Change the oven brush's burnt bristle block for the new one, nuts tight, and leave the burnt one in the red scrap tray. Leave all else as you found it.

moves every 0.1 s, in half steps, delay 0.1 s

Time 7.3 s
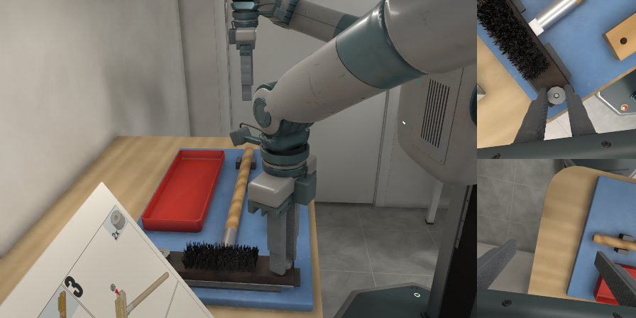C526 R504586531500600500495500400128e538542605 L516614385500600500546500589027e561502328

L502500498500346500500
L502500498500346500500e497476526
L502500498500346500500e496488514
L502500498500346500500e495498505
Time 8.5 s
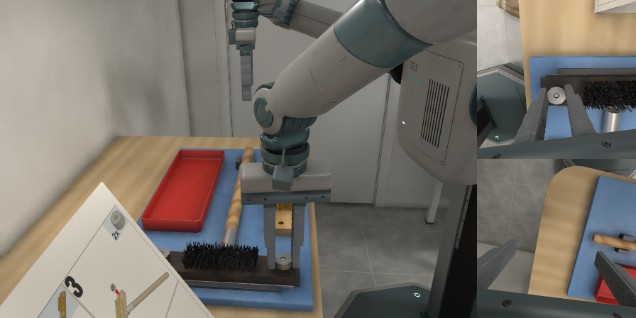C526 R504586531500600500495500400128e539542605 L516613385500600500400500496027e561495334

hold
hold
L502500498500500500511
hold
L502498500
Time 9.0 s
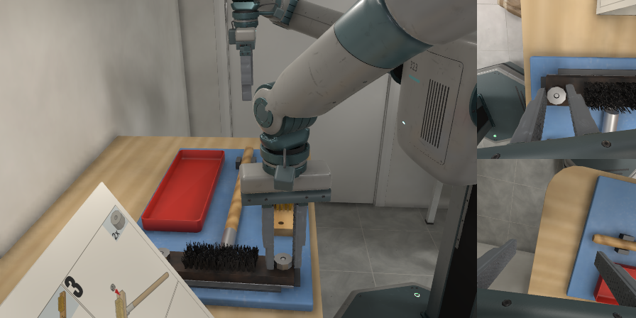C526 R504586531500600500495500400128e539542605 L516614385500600500400500495038e561495333

hold
L502498502500524500500e497530475
L502498502500570500500e496582437
L502500500500612500500e496632407
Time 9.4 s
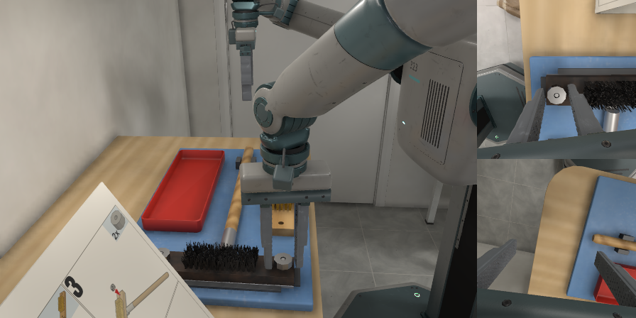C526 R504586531500600500495500400128e539542605 L516613386500600500400500500038e561496333

L500500496500640500500e496650405
L501500492502650500500
L501498494500654500500
L502498496500656500500
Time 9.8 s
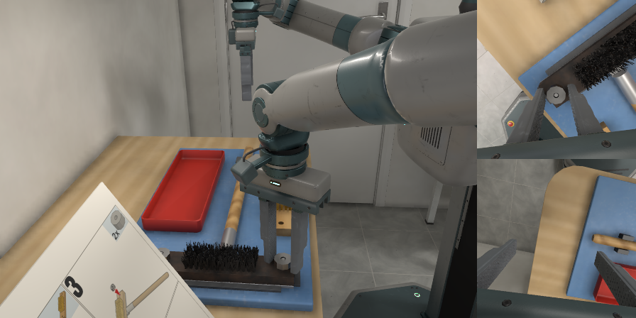C526 R504586531500600500495500400128e539542605 L516614385501600500424500565038e560515320

L502498500500658502500e496532487
L502500500502658500500
L502498498502658500500
L502500498500658500500e497522494
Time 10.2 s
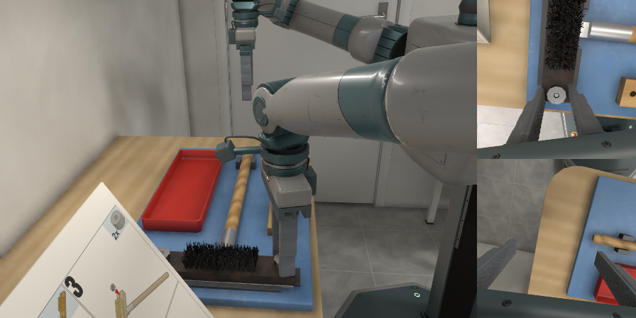C526 R504586531500600500495500400128e539542605 L516614385500600500497500600038e560522317

L502498498500658500500
L502498500500658500500e497516496
L502498500500658500500
L500498500500658500500e497518496
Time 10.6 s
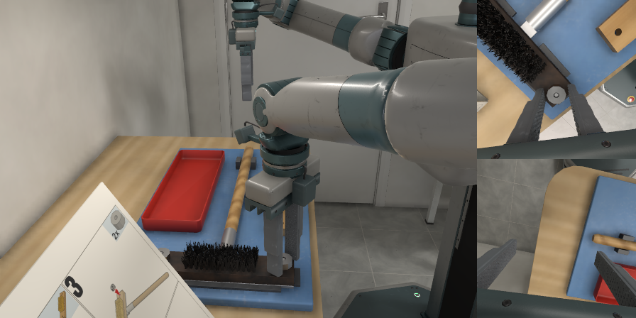C526 R504586531500600500495500400128e539542605 L516613385500600500572500570038e560525316

L502500500500660500500
L502498500500660500500e499516494
L502498500500658500500
L502498500500658500500e496514498
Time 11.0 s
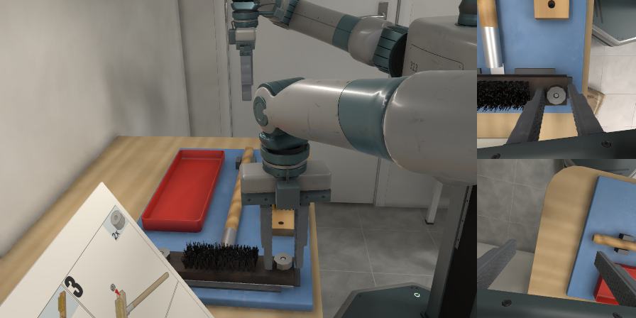C526 R504586531500600500495500400128e539542605 L516613385500600500600500493038e560528315

L502500498500658500500
L500500500500658500500e496516498
L502500500500658500500
L502500500500658500500e499514496
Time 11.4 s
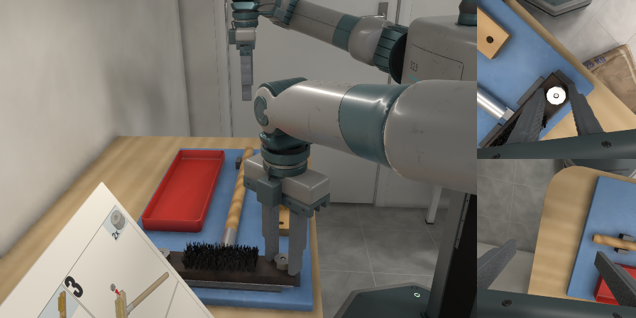C526 R504586531500600500495500400128e539542605 L516614385500600500562500422038e560530314

L502498498500658500500
L502498498500658500500
L502498498500658500500e496514500
L502498500500634500500
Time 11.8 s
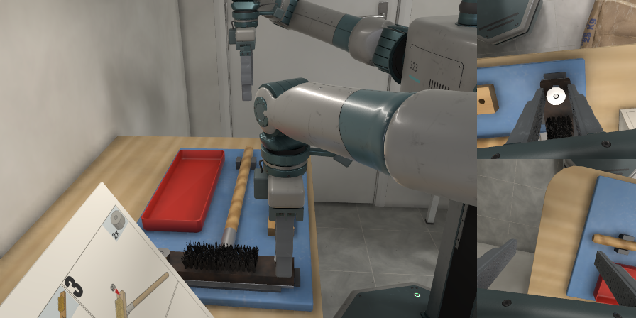C526 R504586531500600500495500400128e539542605 L516614385500600500484500401038e560533313

L502498500500590500500
hold
hold
L502500500500506500479
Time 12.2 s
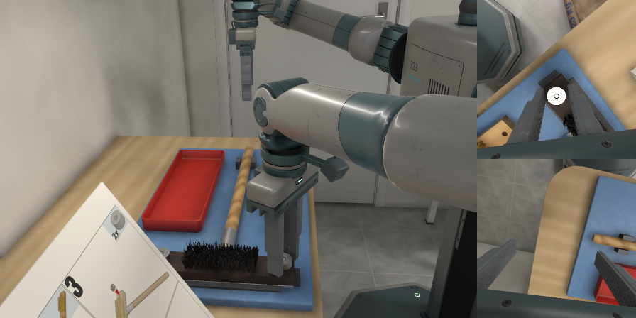C526 R504586531500600500495500400128e539542605 L516614385500600500440500420038e560534313

hold
hold
hold
L502498500500474500500
L502498500500430500500
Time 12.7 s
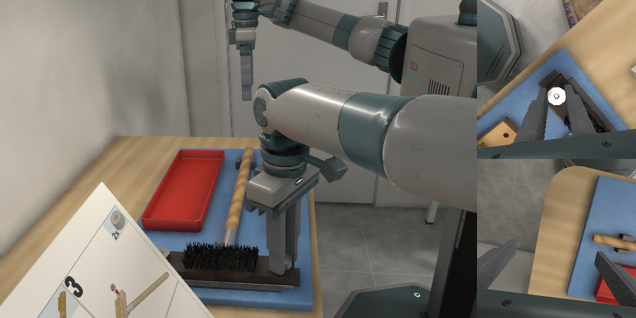C526 R504586531500600500495500400128e539542605 L516614385500600500438500421027e560534313

L502498500500388500500e497488506
L502498500498360500500
L502498498498348500500
L502498498498344500500e497484508
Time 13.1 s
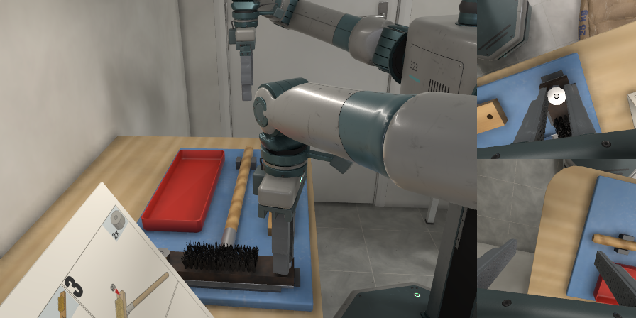C526 R504586531500600500495500400128e539542605 L516614385500600500479500402027e560533313

L502498498498342500500
L502498498498342500500e497480508
L502498498498342500500
L502498498500342500500e497480510
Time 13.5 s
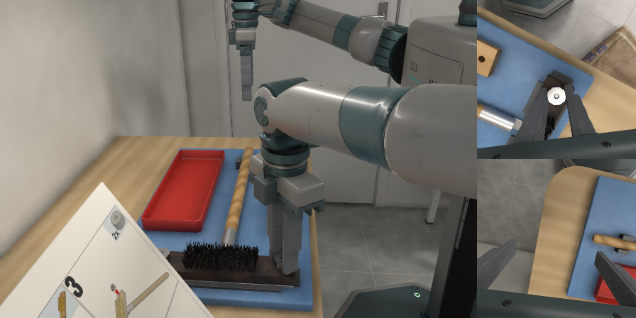C526 R504586531500600500495500400128e539542605 L516613385500600500558500418027e560531314

L502498498500342500500
L502498498500342500500e497480510
L502498498500342498500
L502498498500342498500e497480510
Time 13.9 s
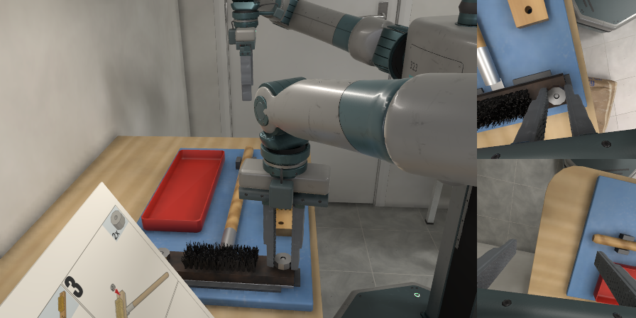C526 R504586531500600500495500400128e539542605 L516613385500600500599500488027e560528315

L502498498500340498500
L502498498500340500500
L502498498500340500500e499482508
L504498499500342500500
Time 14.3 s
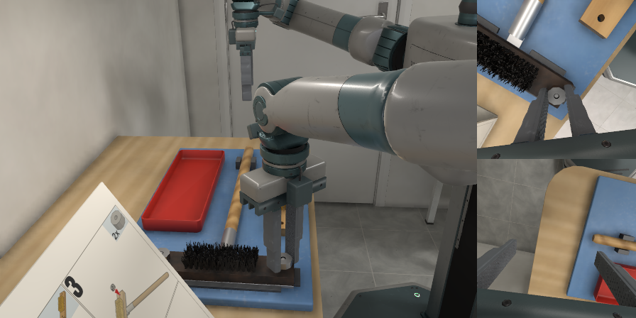C526 R504586531500600500495500400128e539542605 L516613385500600500576500565027e560525316

L504498499500342500500e501478508
L504498499500342500500
L504498499500342500500e501476508
L504498499500342500500
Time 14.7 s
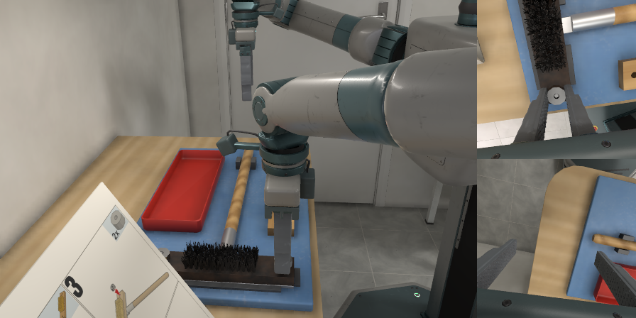C526 R504586531500600500495500400128e539542605 L516613385500600500502500600027e560522317

L504498499500342500500e501474510
L504498500500340500500
L504498500500340500500e500474512
L504498500500340500500
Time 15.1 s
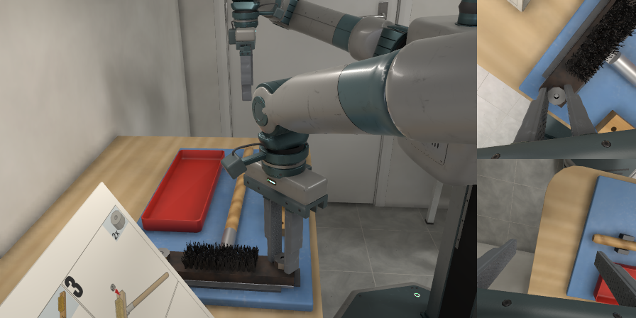C526 R504586531500600500495500400128e539542605 L516613385500600500428500569027e560519318

L502498500500366500500
L502498500500412500500
hold
L502498500500482500500
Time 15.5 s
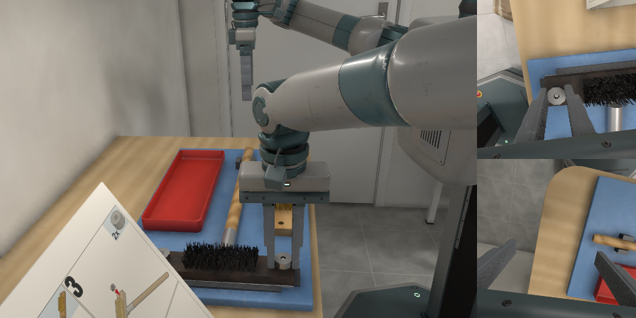C526 R504586531500600500495500400128e539542605 L516613385500600500400500503027e561516319

hold
hold
hold
hold
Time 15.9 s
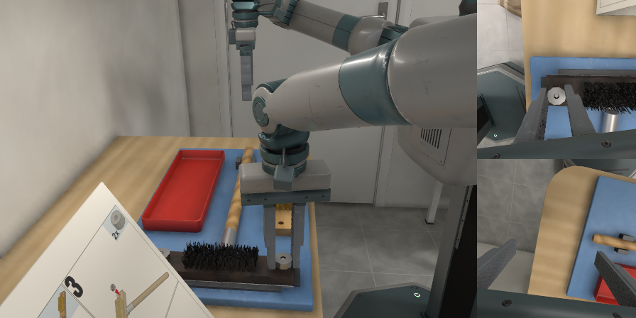C526 R504586531500600500495500400128e539542605 L516613385500600500400500495027e561516319

L502498500500500500511
hold
hold
hold
L502500498500524502500e498500502
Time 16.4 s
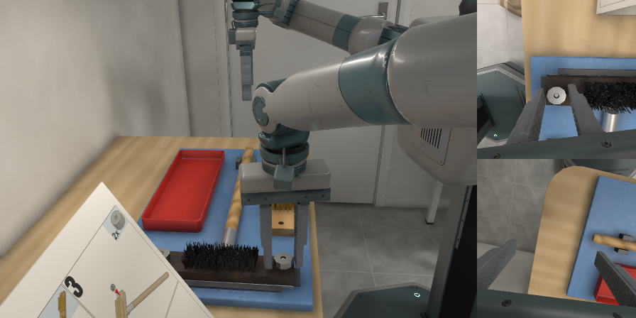C526 R504586531500600500495500400128e539542605 L516613385500600500400500495038e561516319

L502500498500570500500
L502500498500612500500
L502498500500640500500e495524491
L502498500500652500500
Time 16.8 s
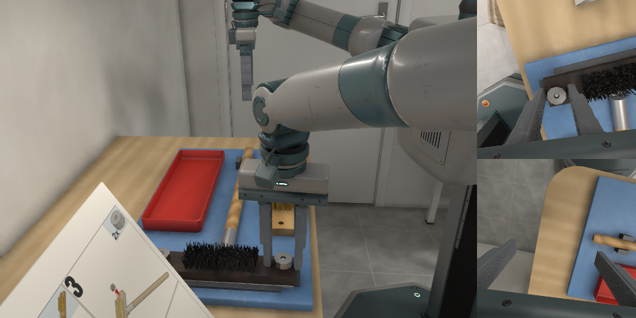C526 R504586531500600500495500400128e539542605 L516613385500600500405500530038e561516319

L502498500502656500500e497522492
L502500498500658500500
L502500498502658500500
L502498498500658500500e497522492
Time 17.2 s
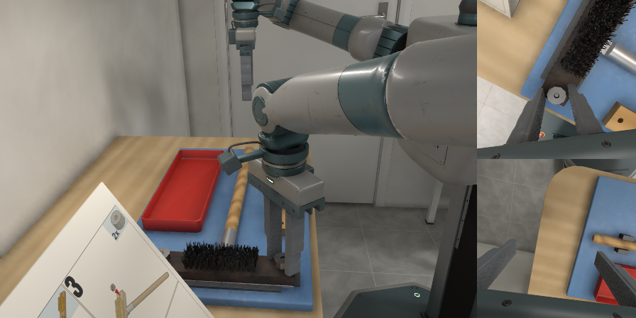C526 R504586531500600500495500400128e539542605 L516613385500600500457500590038e560520318

L502498500500658500500
L502498500500658500500e497518496
L502498500500658500500
L502500498500658500500e499520492
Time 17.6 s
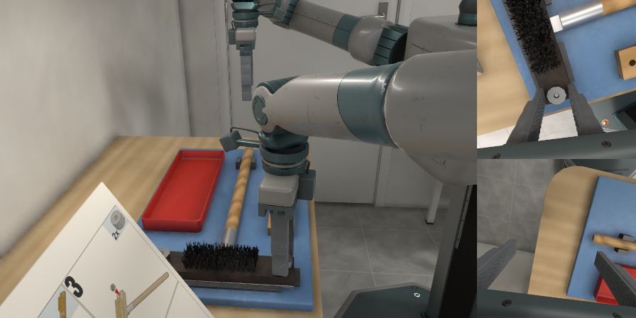C526 R504586531500600500495500400128e539542605 L516613385500600500538500593038e560523316

L502498500502658500500
L502500498500658500500e497518496
L502500500500658500500
L502500500500658500500e496516498
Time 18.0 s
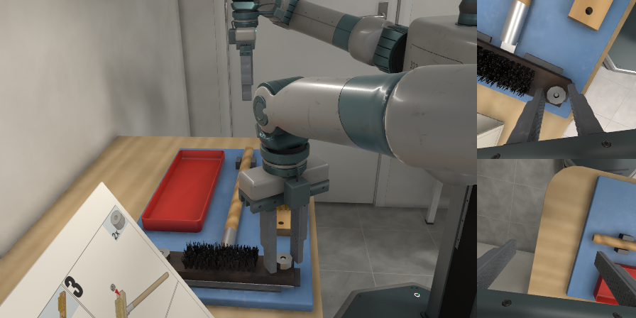C526 R504586531500600500495500400128e539542605 L516613385500600500594500534038e560527315

L502498500500660500500
L502498500500660500500e496516498
L502498498500658500500
L502498500500658500500e496516498
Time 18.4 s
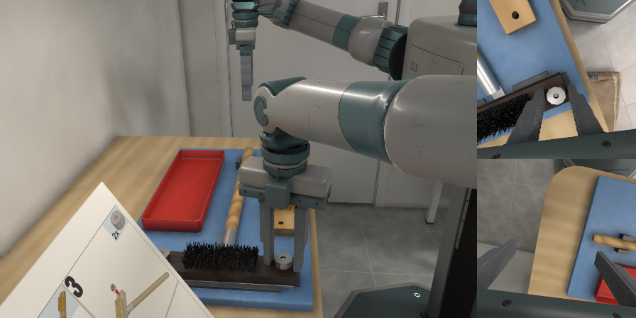C526 R504586531500600500495500400128e539542605 L516613385500600500588500453038e560529314

L502498500500658500500
L502500500500658500500e496512500
L500498498500658500500
L502498498500658500500
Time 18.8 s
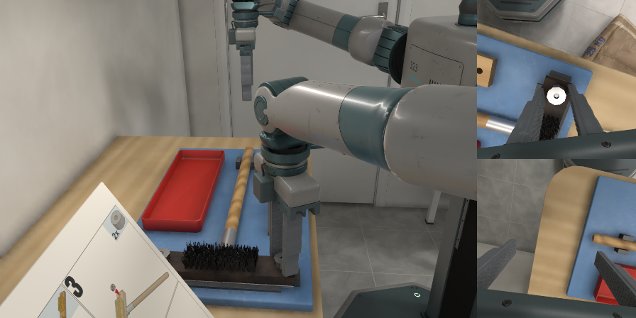C526 R504586531500600500495500400128e539542605 L516613385500600500525500403038e560532314

L502498498500658500500e499516496
L502500500500634500500
L502500500500590500500
hold
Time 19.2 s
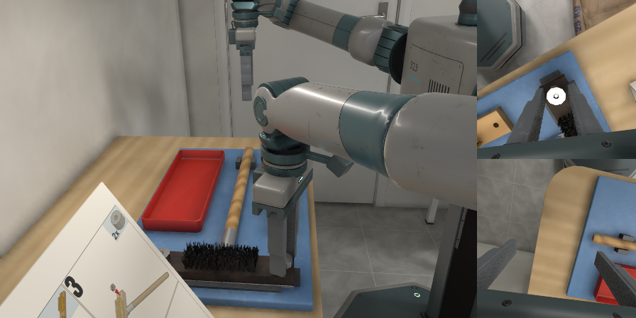C526 R504586531500600500495500400128e539542605 L516613385500600500449500414038e560534313

L502498500
L502498500500506502479
hold
hold
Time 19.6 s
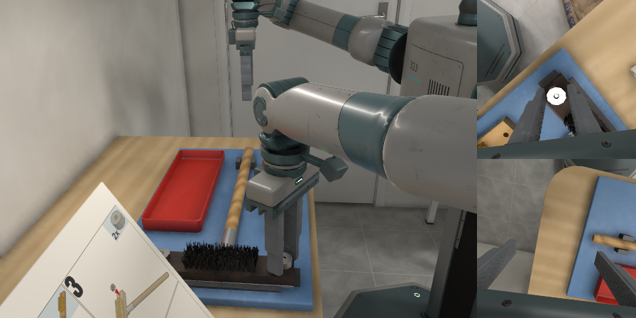C526 R504586531500600500495500400128e539542605 L516613385500600500438500421028e560535313

L502498500500500500500
L502498500500474500500
L502498500500430500500e498492504
L502498498500388500500
L502498498500360500500e497486508
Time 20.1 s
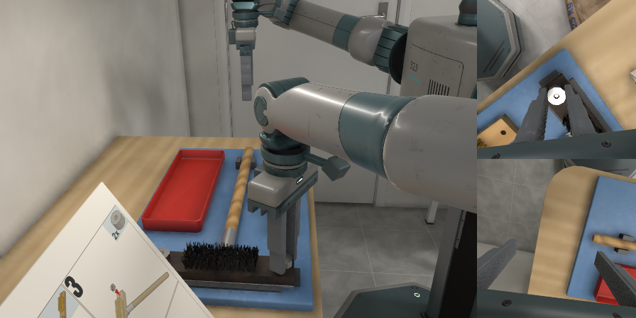C526 R504586531500600500495500400128e539542605 L516613385500600500447500415027e560534313

L502498498500348500500
L502498498500344500500e499482506
L502498498500342500500
L502498498500342500500
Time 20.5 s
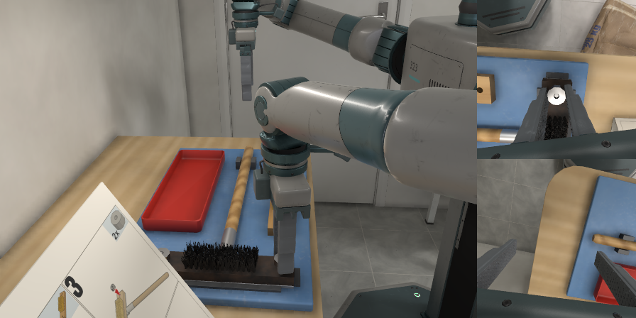C526 R504586531500600500495500400128e539542605 L516613385500600500520500402027e560532313

L502498498500342500500e497482508
L502498498500342500500
L502498498500342500500
L502498498500340500500e499482508
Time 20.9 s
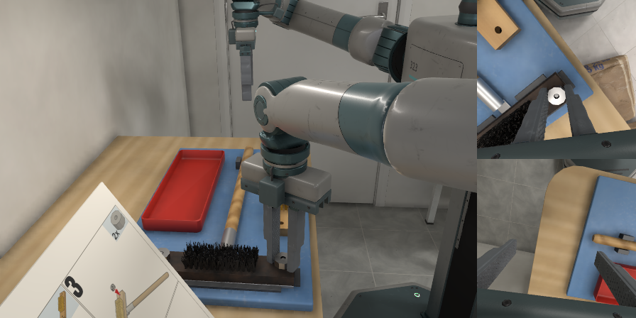C526 R504586531500600500495500400128e539542605 L516613385500600500586500448027e560530314

L502498498500340500500
L502498498500340500500e501478506
L502498498500342500500
L502498498500342500500e499480508
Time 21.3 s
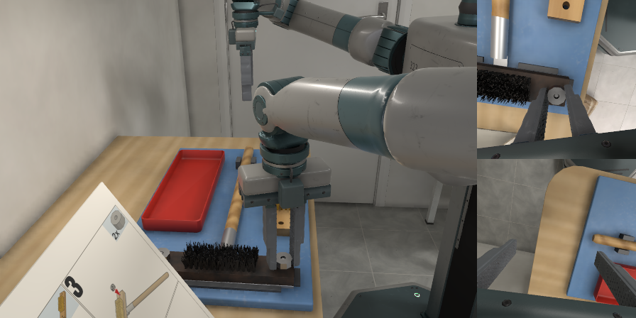C526 R504586531500600500495500400128e539542605 L516613385500600500596500529027e560527315

L502498498500342500500
L504498499500342500500e501480506
L504498499500342500500
L504498499500342500500e501478508
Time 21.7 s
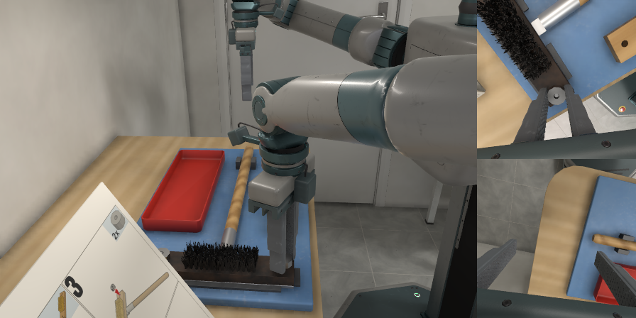C526 R504586531500600500495500400128e539542605 L516613385500600500543500590027e560524316

L504498499500340500500
L504498499500340500500e501476510
L504498499500340500500
L504498499500342500500e500474512
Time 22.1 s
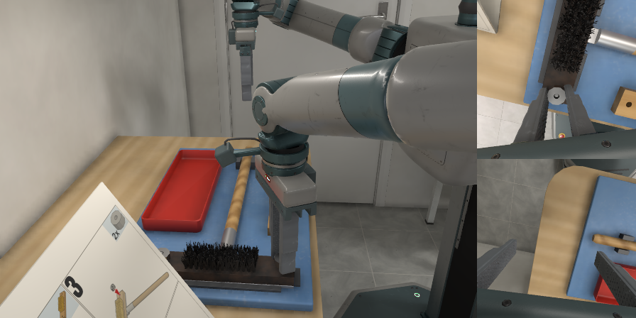C526 R504586531500600500495500400128e539542605 L516613385500600500461500592027e561521317

L504498500500342500500
L502498500500342500500
L502498500500366500500e499478512
L502498500500410500500
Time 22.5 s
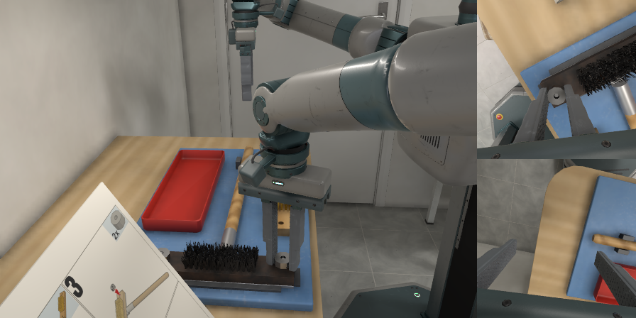C526 R504586531500600500495500400128e539542605 L516613385500600500406500533027e561517318

hold
hold
hold
hold
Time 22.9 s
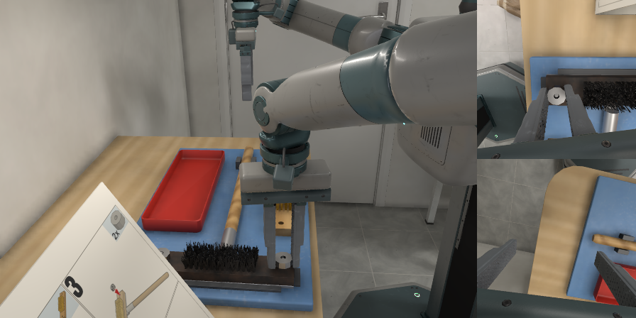C526 R504586531500600500495500400128e539542605 L516613385500600500400500496027e561515319

hold
L502498500500500500511
hold
hold
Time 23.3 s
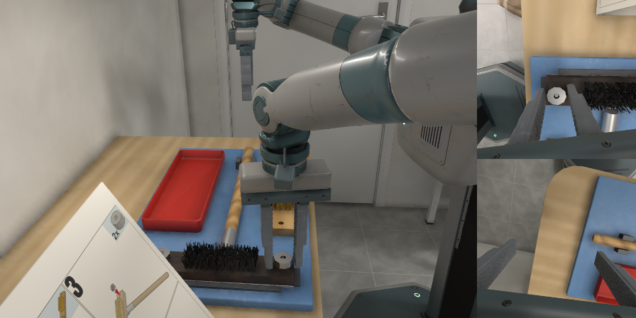C526 R504586531500600500495500400128e539542605 L516613385500600500400500495038e561515320

hold
L502498498500524500500
L502498498500570500500
L502500498500612500500e497520492
L502500500500640500500
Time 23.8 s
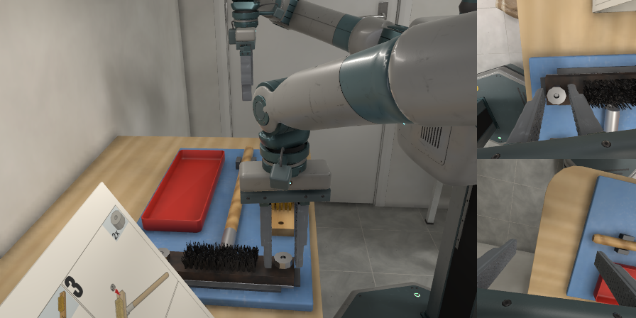C526 R504586531500600500495500400128e539542605 L516613385500600500400500505038e561516319

L502500498500652500500
L502498500500656500500e495524491
L502498498500658500500
L502498500502658500500e497520494
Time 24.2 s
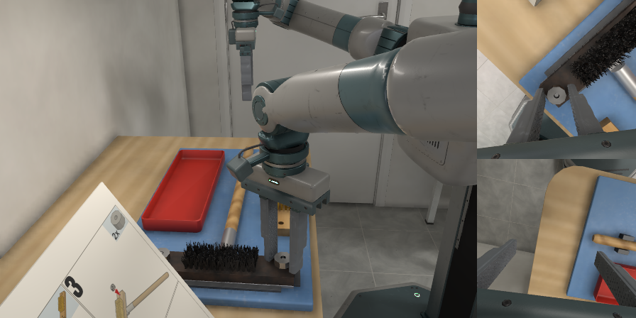C526 R504586531500600500495500400128e539542605 L516613385501600500431500572038e561519318

L502498500502658500500
L502498500502658500500
L502500498500658500500e497522492
L502500498500658500500
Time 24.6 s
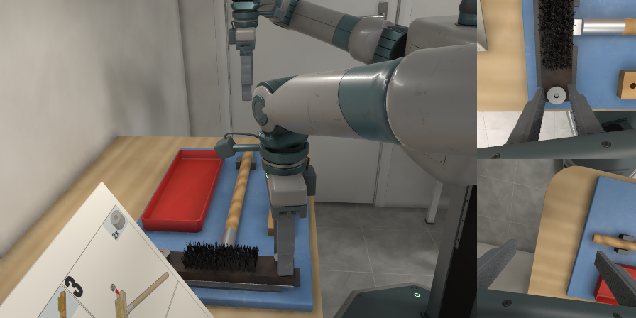C526 R504586531500600500495500400128e539542605 L516613385501600500507500600038e560523316

L502500498500658500500e494518497
L502498500500658500500
L502498500500658500500e497516496
L502498500500658500500
